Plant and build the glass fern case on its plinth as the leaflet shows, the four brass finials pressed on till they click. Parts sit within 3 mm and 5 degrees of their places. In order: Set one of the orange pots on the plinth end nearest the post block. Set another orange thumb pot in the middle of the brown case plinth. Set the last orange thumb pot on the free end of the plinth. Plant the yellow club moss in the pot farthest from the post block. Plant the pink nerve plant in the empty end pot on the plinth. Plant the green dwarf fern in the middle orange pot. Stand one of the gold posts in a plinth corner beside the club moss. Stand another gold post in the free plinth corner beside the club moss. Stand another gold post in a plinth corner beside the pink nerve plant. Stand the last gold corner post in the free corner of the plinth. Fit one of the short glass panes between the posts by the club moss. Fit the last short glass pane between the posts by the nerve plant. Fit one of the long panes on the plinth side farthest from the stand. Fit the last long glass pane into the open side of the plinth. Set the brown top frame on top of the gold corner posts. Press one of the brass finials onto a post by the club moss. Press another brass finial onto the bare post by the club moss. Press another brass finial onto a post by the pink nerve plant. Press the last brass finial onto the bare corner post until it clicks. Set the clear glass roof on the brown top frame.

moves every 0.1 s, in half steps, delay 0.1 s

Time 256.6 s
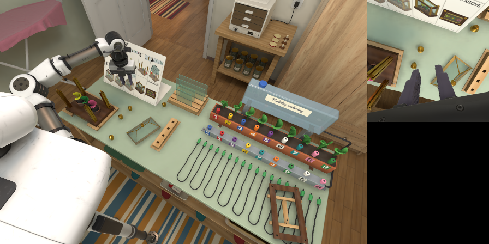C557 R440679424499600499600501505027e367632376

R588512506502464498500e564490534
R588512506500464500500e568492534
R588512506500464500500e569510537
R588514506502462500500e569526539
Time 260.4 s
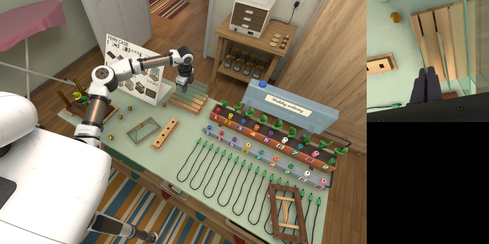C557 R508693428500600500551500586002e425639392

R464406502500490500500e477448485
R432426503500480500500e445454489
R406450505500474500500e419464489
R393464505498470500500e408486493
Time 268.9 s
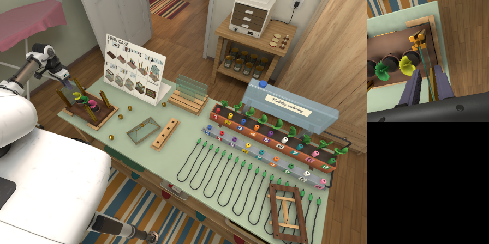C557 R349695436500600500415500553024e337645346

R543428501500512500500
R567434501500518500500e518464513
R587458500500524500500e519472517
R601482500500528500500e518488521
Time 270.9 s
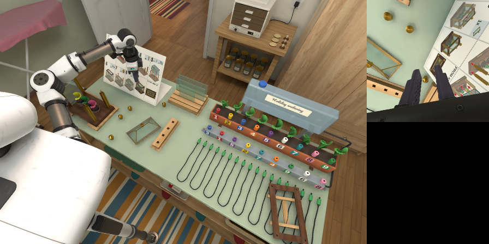C557 R450682436499600500495500600024e380637385

R607502499500528498500e584506533
R608502501502530500500e588504528
R608504501502530500500e591506524
R607506499500528500500e596508519
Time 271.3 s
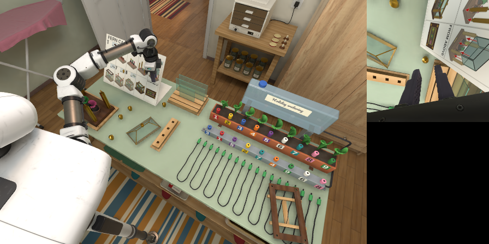C557 R476683436499600500519500598024e399638391

R605512499500528500500e598512515
R605518499500528500500e599514508
R603522499502528498500e598514504
R599522500502528498500
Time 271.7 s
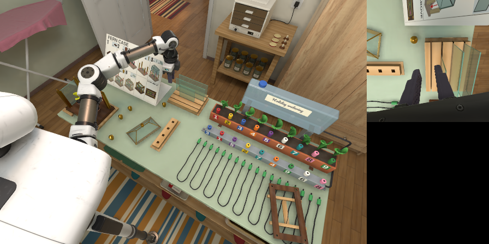C557 R499686436499600499539501592024e421641393

R585518500502524500500
R565514500500518500500
R535506500
hold
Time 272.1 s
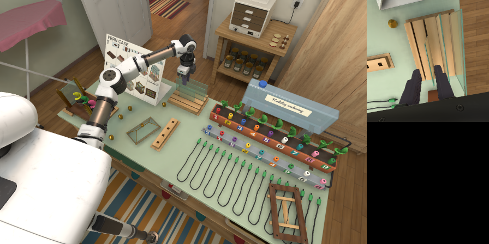C557 R512689436499600499551501586024e435644392

R498500500
hold
R500502500
R500514502
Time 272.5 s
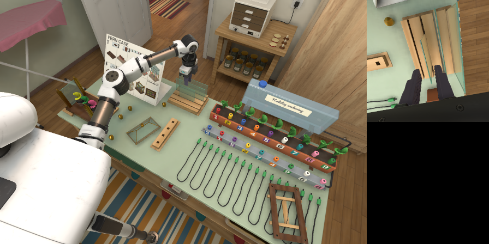C557 R513689436499600500551501586024e435644392

R498528502
R498546500
R500558500e487518504
R500552500e490516504
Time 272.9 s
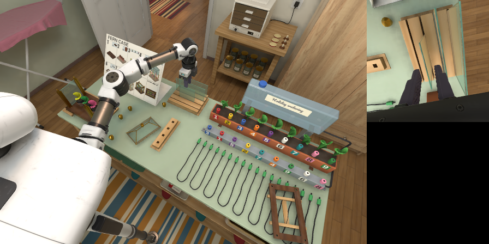C557 R512697436499600500551501586024e434648393

R500534500e494514503
R500516500e498510502
hold
hold
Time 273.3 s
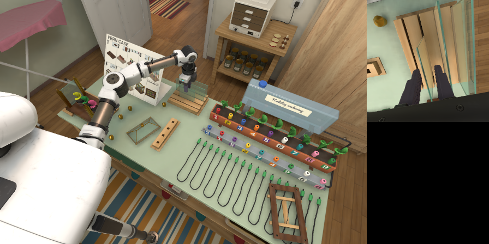C557 R512703436499600500551501586024e433650393

hold
R500500500502500500476
hold
R500500500500500500500
hold
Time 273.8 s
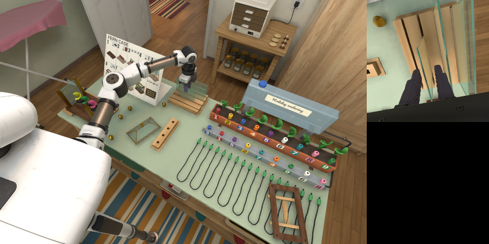C557 R512703436499600500551500586024e433650393

hold
hold
hold
hold
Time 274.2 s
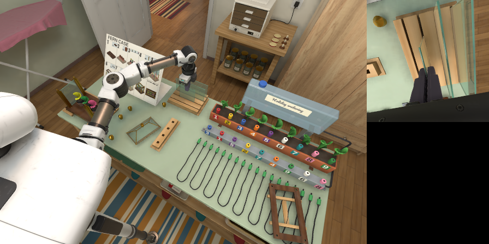C557 R512703436499600500551500586002e433650393

R500482500
R500452500
R496422499500498500500
R489406498500496500500
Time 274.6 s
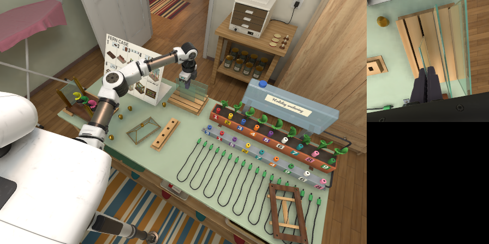C557 R512694436499600500551500586002e434646393

R470410493500490500500e476450492
R439428488500478500500e439454498
R414450484500468500500e407466501
R403466479498466500500e399476500
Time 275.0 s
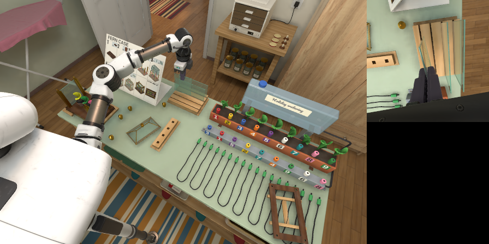C557 R501679433500600501538500593002e422637392

R401474478498464500500e396478495
R399478478498464500500e395480487
R399478480500462500500e399480480
R399478480500462500500e405480475
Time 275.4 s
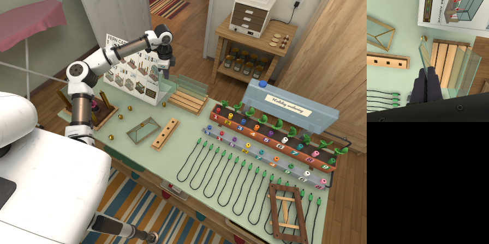C557 R480673429500600501512499599002e400633389

R401478478498464500500e408480468
R399478478498464500500e411482464
R399476480498464500500e414484459
R399476480500462500500e418484455
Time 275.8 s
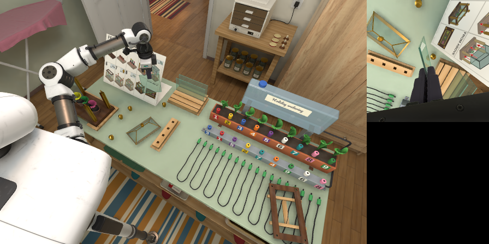C557 R459669424500600500485500599002e381629381

R401478480500462500500e421484450
R401478478498464500500e424486445
R399478478498464500500e430486442
R399476480500464500500e434488440
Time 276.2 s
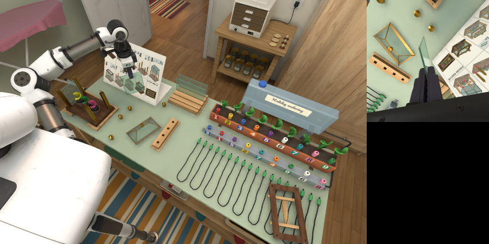C557 R437664420500600500459500591002e364626370

R401476480500464500500e439488437
R401476480498464500500e445490436
R401478480498464502500e449492435
R401478480500464502500e450504441
